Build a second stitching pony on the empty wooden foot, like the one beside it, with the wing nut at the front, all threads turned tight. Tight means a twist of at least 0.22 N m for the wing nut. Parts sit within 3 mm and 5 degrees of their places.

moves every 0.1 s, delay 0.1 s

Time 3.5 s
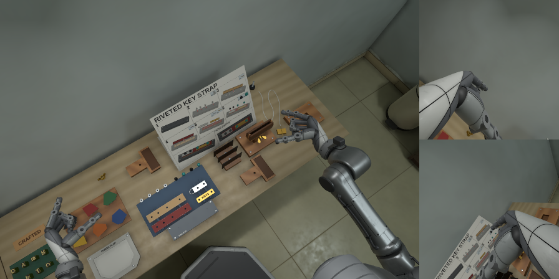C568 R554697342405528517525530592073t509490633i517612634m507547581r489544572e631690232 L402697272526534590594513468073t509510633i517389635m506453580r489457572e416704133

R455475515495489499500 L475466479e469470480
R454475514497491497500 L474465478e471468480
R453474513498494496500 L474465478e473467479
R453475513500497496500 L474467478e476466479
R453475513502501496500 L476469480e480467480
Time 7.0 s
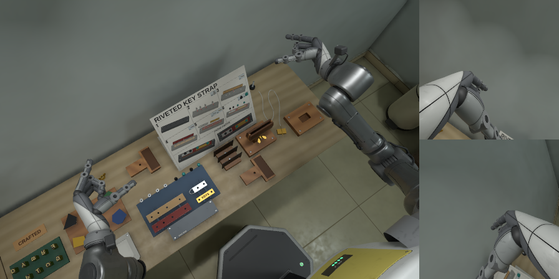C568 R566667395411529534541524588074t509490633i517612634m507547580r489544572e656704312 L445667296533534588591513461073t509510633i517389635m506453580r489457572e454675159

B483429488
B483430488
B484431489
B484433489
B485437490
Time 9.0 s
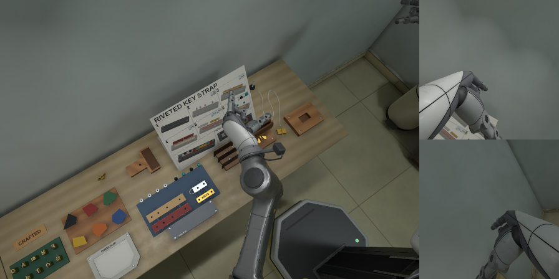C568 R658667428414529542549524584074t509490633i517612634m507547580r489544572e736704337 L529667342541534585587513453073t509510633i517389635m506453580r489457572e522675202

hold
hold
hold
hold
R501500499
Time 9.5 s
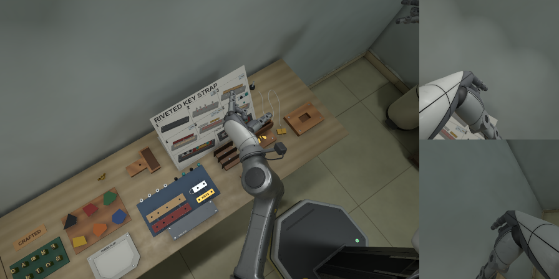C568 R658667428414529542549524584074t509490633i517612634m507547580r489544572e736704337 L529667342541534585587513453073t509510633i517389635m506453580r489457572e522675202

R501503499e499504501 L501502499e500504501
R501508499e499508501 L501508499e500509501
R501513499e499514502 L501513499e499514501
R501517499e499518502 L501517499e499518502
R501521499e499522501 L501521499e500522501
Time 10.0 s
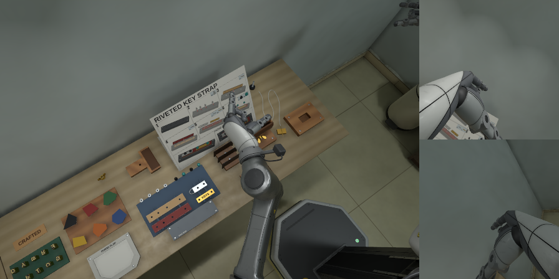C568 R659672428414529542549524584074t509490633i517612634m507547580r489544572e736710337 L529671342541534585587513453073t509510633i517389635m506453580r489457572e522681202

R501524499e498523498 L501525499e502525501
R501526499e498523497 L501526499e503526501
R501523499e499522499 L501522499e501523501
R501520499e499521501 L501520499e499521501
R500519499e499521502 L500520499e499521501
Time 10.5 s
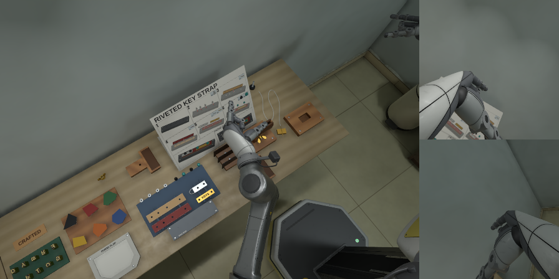C568 R659686428414529542549524584074t509490633i517612634m507547580r489544572e736722336 L529685342541534585587513453073t509510633i517389635m506453580r489457572e523694202

R500521499e499521501 L500521499e500522501
R501520499e499521501 L501519499e499521501
R501520499e499521501 L501520499e499521501
R501521499e499521501 L501521499e500522501
R501520499e499521501 L501520499e500521501
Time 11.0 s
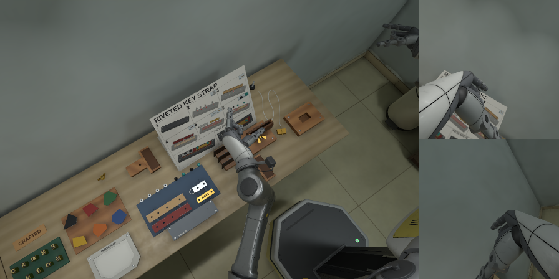C568 R659697428414529542549524584074t509490633i517612634m507547580r489544572e736733336 L529697342541534585587513453073t509510633i517389635m506453580r489457572e523705202

R501518499e499520502 L501518499e499520502
R500519499e499521502 L501519499e499520501
R500521499e499522501 L500521499e500521501
R501521499e499522500 L500521499e500522501
R501520499e499521501 L501520499e500521502
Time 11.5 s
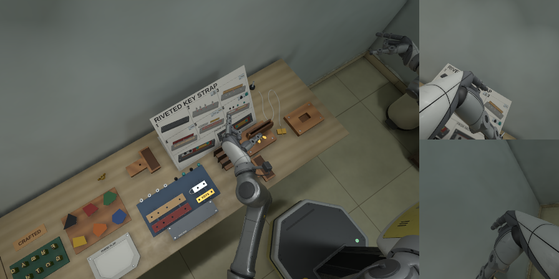C568 R659708428414529542549524584074t509490633i517612634m507547580r489544572e736744336 L529708342541534585587513453073t509510633i517389635m506453580r489457572e523716202

R501521499e499521501 L501520499e500522502
R501521499e499521501 L501520499e500522502
R501520499e499521501 L501520499e499521501
R500519499e499521502 L501519499e499520501
R500520499e499521502 L501520499e499521502
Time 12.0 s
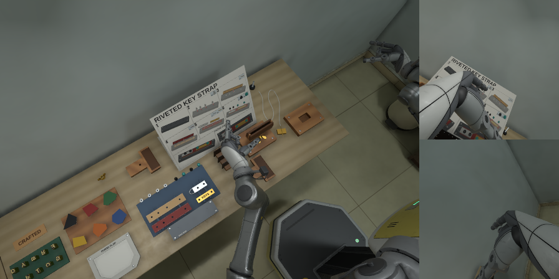C568 R659718428414529542549524584074t509490633i517612634m507547580r489544572e736756336 L529718342541534585587513453073t509510633i517389635m506453580r489457572e523728202

R501519499e499521503 L500519500e498520502
R501515500e500519505 L500515500e496517502
R501509500e499513505 L501509499e497511501
R501504499e499506502 L501504499
hold
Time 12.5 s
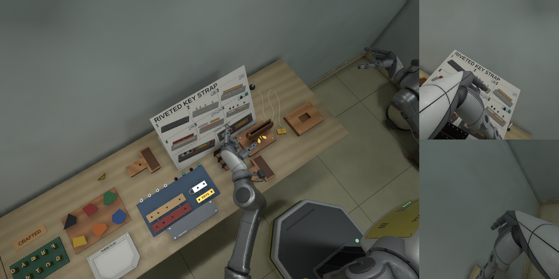C568 R659726428414529542549524584074t509490633i517612634m507547580r489544572e736764337 L529726342541534585587513453073t509510633i517389635m506453580r489457572e522735202

hold
hold
hold
hold
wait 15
R491502490t501505501i500491502 L492501497496500501500t501495501i500503501
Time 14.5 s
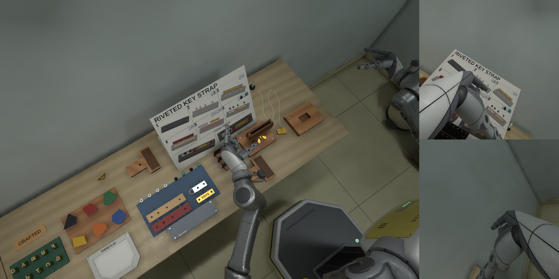C568 R659726428414529542549524584074t509490633i517612634m507547580r489544572e736764337 L529726342541534585587513453073t509510633i517389635m506453580r489457572e522735202

R480505480t501508501i499489502 L482503495490499503500t501492501i499507501
R468506471t502511500e475514492 L471502492486499505500t502489500i500510500
R461506467t502509500i500495500e469515492 L464499489483499505500t500497501i500505501
R458505465t500503500i500497500e465514492 L460496487482499506500t500484501i500513502m500500497r500500498
R457504466500499500500t500501500i500501500e464512493 L459494485481500508500t500499500i499500500m501500500r500499500
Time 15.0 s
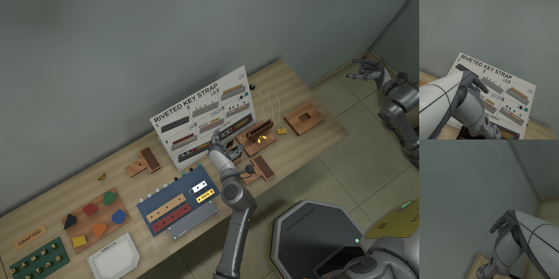C568 R642730414414529543550524583055t511502634i516600636m507547580r489544572e722771333 L513728337536557574587508451056t510499635i516401637m506453580r489457571e511707199

R457503467501496497500t500507500i500495500m500500499r500500499e468507498 L459493485482501509500t500502499m500500501r500500501
R457501468501493495500t500501500i500500499m500500499r500499500e473503504 L458492484482501510500t499504499i500494498r500500501
R457500469502490493500t500503500i500497500e476499510 L457493485483502510500t500500499i500500499
R456500469502488491500t500497500i500501500m500500501e477496513 L457495486483503511500t500499500i501500500
R457499469502487490500e477495516 L459498488484503511500t500483500i501517501m500500497r500500498
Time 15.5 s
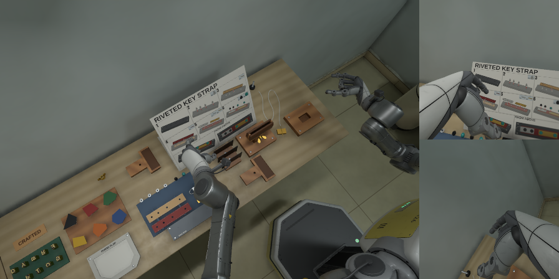C568 R618731397413537533541517590051t511505634i516598636m507547580r489543572e707772335 L490727329526582551584507446054t511497634i516400636m506453581r489456572e509680200

R458498468503486490500i500501500e475493516 L459500489484504512500t500500499i500501500m500500499r500500499
R459499468503486489500e474492516 L461503491485505512500t500495500i500505500
R459499467503486489500e472490516 L462505493485506512500t499508499i500492499m500500501r500500501
R459500466503485489500e470490515 L462508494485506512500m500500501
R460500465502485489500e468489514 L463511496486506512500
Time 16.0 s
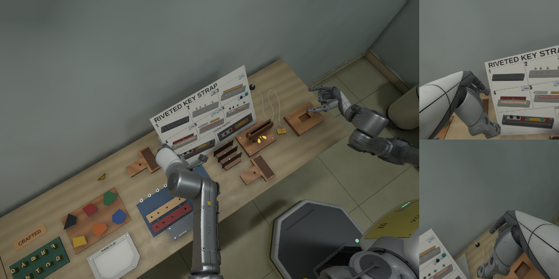C568 R595732378416553515520505598053t511503634i516599636m507547581r489543572e692768342 L467730323511596525577507436051t511495634i517403636m506453580r489456571e507676208

R461501464502485488500e467488513 L464514498486506513500
R462502463503485488500e467487511 L465517499486507513500
R464503462503484488500e467487508 L467520501486507513500
R466504461503484488500e468485509 L468523502486507513500
R468505461503484489500e472478518 L469525504487507513500
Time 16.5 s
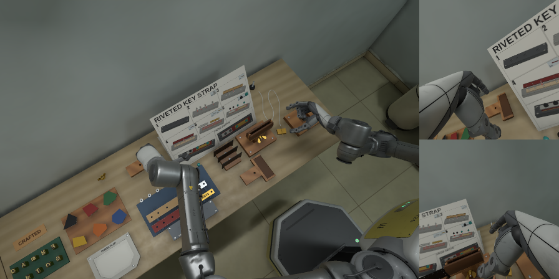C568 R575734358429570497493498600053t511503634i516599636m507547581r489543572e675761348 L447740322492600499566505425053t511496634i517402636m506453580r489456571e504681222

R469507462503485489500e474475520 L470528505487507513500
R472510463503485488500e475472521 L472530506487507513500
R474513462503484488500e475469521 L474532507488506513500
R477517463503484488500e477471517 L475534507491504510500
R479521464502485488500e478472513 L478534507495502506500
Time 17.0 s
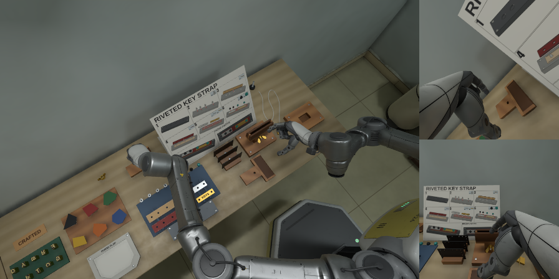C568 R560742337448584485466495594053t511503634i516599636m507547581r489543572e661747358 L430757324471594480557500418053t511496634i517402636m506453580r489456571e505691239

R482527465502485488500e480473512 L484529506
R486532469502485489500e482473512 L491522504
R491536476502489491500e489486506 L498512502
R495537483501493495500e496500497 L501503500
R498532490500496498500
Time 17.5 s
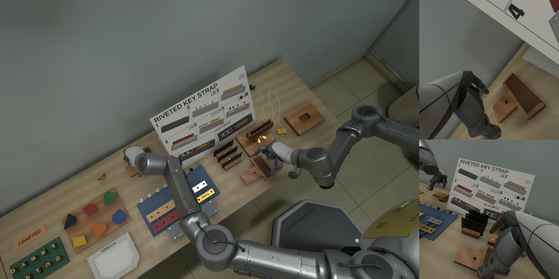C568 R553760323468593480446499584053t511503634i516599636m507547581r489543572e653738361 L424766326469593479556500417053t511496634i517402636m506453580r489456571e507698247

R500523496
R501512499499500500500
R501504499
hold
hold
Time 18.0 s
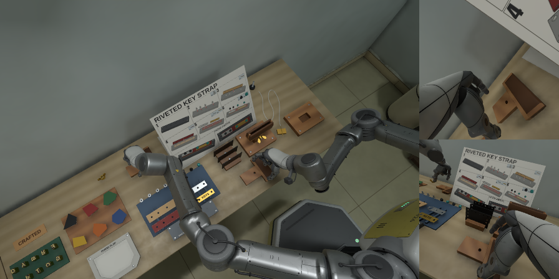C568 R553766321469593479445500584053t511503634i516599636m507547581r489543572e655741359 L425766326469593479556500417053t511496634i517402636m506453580r489456571e507698247

hold
hold
L503498499
R502498500 L504497499
hold
R502498500
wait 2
R498503500t500501500i500498500
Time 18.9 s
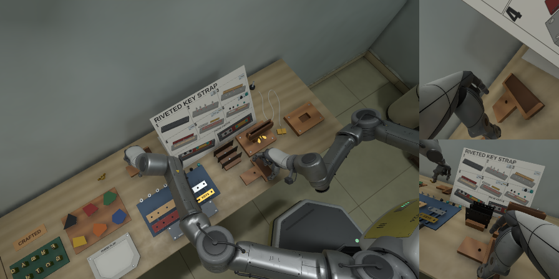C568 R553766322469593479445500584053t511503634i516599636m507547581r489543572e655741359 L425766326469593479556500417053t511496634i517402636m506453580r489456571e506698246

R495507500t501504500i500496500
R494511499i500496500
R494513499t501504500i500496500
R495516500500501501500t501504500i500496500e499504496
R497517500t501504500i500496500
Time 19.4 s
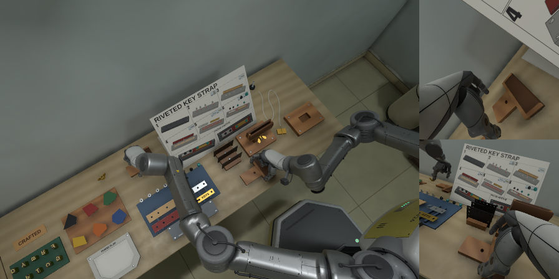C568 R550772322469593479446500584045t512508634i516593636m507547581r489543572e654743357 L425766326469593479556500417053t511496634i517402636m506453580r489456571e506698246

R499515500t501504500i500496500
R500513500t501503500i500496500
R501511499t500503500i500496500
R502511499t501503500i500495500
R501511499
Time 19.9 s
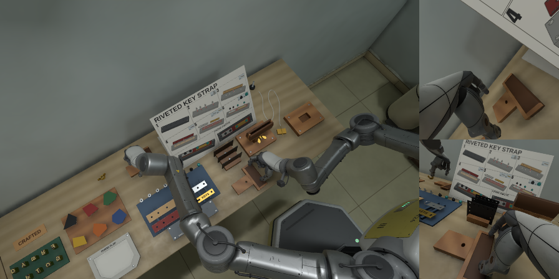C568 R549777322467592481446498584040t512513634i517590635m507547581r489543572e655745355 L425766326469593479556500417053t511496634i517402636m506453580r489456571e506698246

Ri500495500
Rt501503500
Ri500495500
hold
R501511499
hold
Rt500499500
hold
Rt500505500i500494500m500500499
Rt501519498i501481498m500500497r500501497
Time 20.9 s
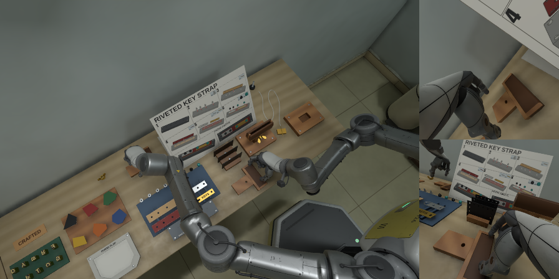C568 R549777322467592481446498584040t512511633i517589635m507547581r489543572e655745355 L425766326469593479556500417053t511496634i517402636m506453580r489456571e507698247

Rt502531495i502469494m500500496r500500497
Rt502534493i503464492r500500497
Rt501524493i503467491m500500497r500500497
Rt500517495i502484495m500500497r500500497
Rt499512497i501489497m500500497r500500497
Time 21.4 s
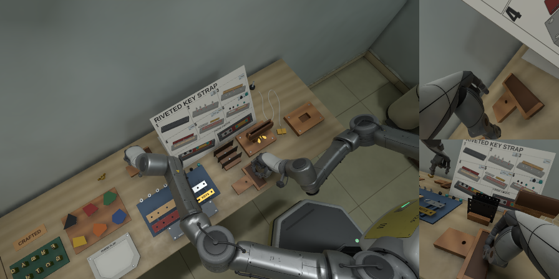C568 R549779321468593480446500584000t518544627i519556628m507547576r489543567e655746355 L425766326469593479556500417053t511496634i517402636m506453580r489456571e506698246

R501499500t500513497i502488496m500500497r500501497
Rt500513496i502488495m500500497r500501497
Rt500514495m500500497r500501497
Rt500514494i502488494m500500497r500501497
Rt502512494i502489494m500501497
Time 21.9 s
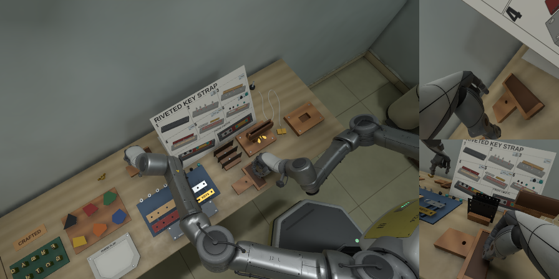C568 R549778321468593479446500584000t518544630i519555630m507547570r489545562e655745355 L425766326469593479556500417053t511496634i517402636m506453580r489456571e506698246

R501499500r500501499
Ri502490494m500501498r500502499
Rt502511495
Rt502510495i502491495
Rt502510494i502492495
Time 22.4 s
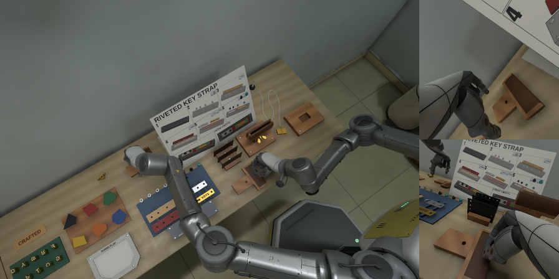C568 R549778321468593480446500584000t518544629i519555629m507549567r489547560e655745355 L425766326469593479556500417053t511496634i517402636m506453580r489456571e506698246

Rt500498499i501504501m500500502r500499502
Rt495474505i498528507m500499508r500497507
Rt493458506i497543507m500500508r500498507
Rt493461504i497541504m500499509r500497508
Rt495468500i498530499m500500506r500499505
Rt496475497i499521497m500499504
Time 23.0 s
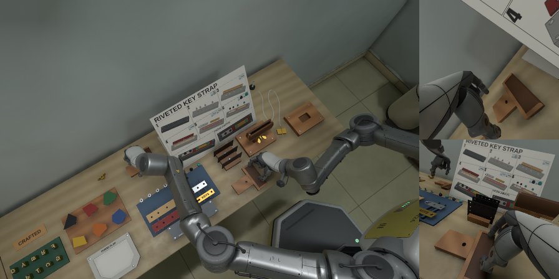C568 R549777321468592479446500584038t512513634i517588637m507547578r489543569e655745355 L425766326469593479556500417053t511496634i517402636m506453580r489456571e506698246

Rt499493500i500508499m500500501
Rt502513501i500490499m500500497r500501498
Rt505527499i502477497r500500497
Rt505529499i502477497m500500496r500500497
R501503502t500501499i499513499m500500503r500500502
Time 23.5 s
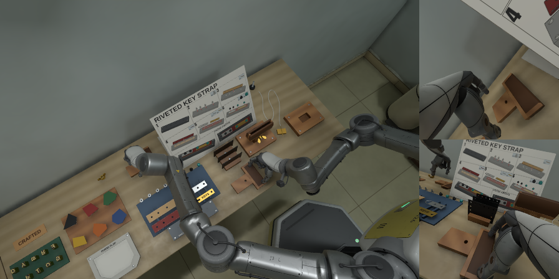C568 R549777321469593479446501584027t513517634i518573634m507547577r489544568e654745355 L425766326469593479556500417053t511496634i517402636m506453580r489456571e506698246

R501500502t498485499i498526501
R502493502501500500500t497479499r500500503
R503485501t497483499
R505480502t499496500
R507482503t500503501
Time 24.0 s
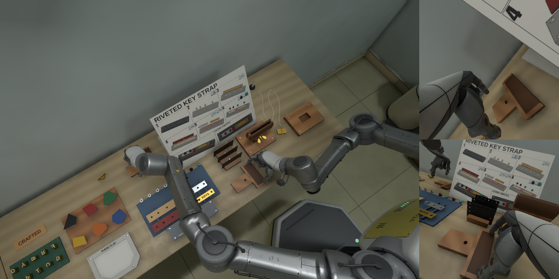C568 R550772322469593479446501584058t510498633i516598635m507547580r489544571e654743357 L425766326469593479556500417053t511496634i517402636m506453580r489456571e506698246

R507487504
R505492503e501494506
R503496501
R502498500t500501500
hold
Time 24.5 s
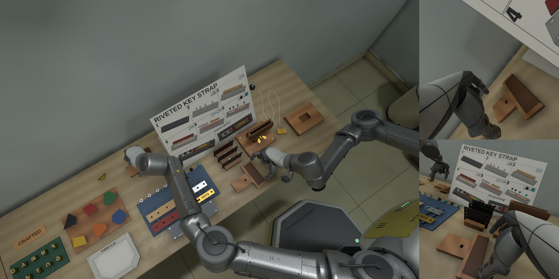C568 R552768323469593479446500584053t511503634i516599635m507547580r489544571e655742359 L425766326469593479556500417053t511496634i517402636m506453580r489456571e506698246

hold
R493497490500498500500
R484496481500496500500
R478496479501496500500
R477497484501497501500
R486497491500498501500e486494494
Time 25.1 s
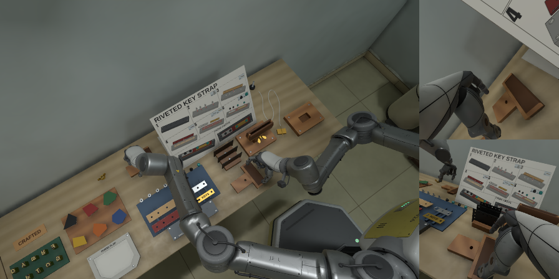C568 R543767316470593479441500581053t511503634i516599635m507547580r489544571e646740354 L425766326469593479556500417053t511496634i517402636m506453580r489456571e506698246

R496498497
hold
hold
R499502498i500498500
R497506497t501504500i500495500
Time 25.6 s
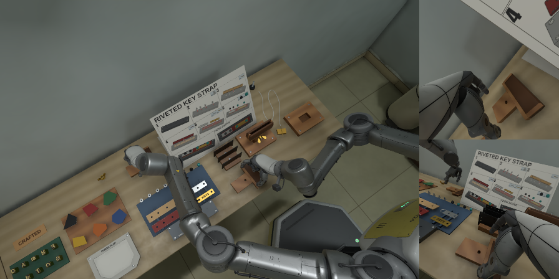C568 R541767315470593478441500581053t511503634i516598635m507547580r489544571e645739353 L425766326469593479556500417053t511496634i517402636m506453580r489456571e506698246

R496510497i500495500
R496513498i500495500
R498515498t501504500i500495500
R499515498i500495500
R500514499t501504500i500495500
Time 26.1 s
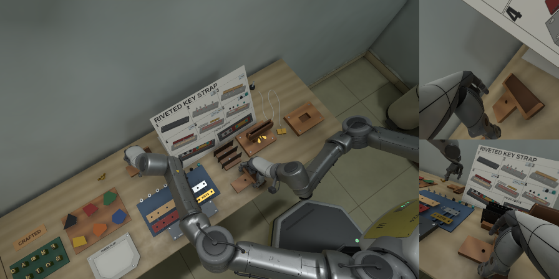C568 R539775314470593478441500581043t512509634i516590635m507547580r489544571e645742350 L425766326469593479556500417053t511496634i517402636m506453580r489456571e506698246

R501512499t501503500i500495500e501502498
R501509499t501503500i500495500
R501506500i500495500
R501503500t501503500i500495500
Ri500495500
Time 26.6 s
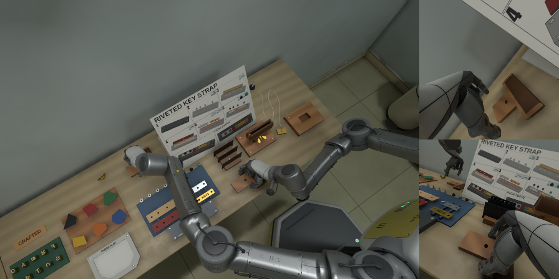C568 R539780314470593478441500581036t512513634i516583635m507547580r489544571e646743349 L425766326469593479556500417053t511496634i517402636m506453580r489456571e506698246

Rt501503500i500495500
Rt501503500i500495500
Rt501503500i500499500
Rt500506500i500493499
Rt501519497i502481495m500500497r500500497
Rt502531493i504469490
Rt503534491i505467488m500500496r500500497
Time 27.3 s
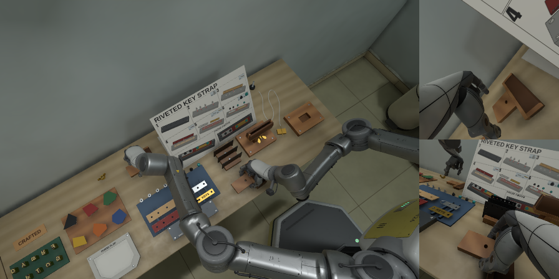C568 R539780314470593478441500581029t513517634i516577635m507547579r489544570e646743349 L425766326469593479556500417053t511496634i517402636m506453580r489456571e506698246

Rt503535491i505466488m500500497r500500497
Rt503535491m500500497r500500497
Rt503534491m500500497r500500497
Rt503535491m500500497r500501497
Rt503535491m500500497r500501497
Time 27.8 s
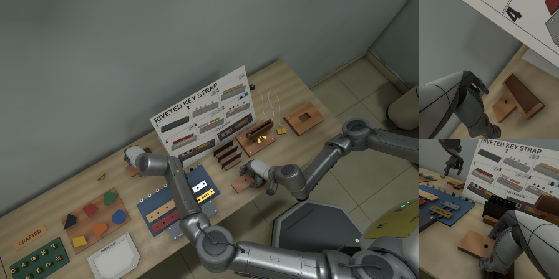C568 R539780314470593478441500581028t513518634i515577635m507547574r489544565e646743349 L425766326469593479556500417053t511496634i517402636m506453580r489456571e506698246

Rt502535491m500500497r500501497
Rt502535491m500500497 L502499500t501497501i500501500
Rt502535491m500500497r500501498 L503501503t501494501i500504500
Rt502535491m500501498 L503505506500501500500
Rt502535491m500501498r500502499 L503509507i500504500
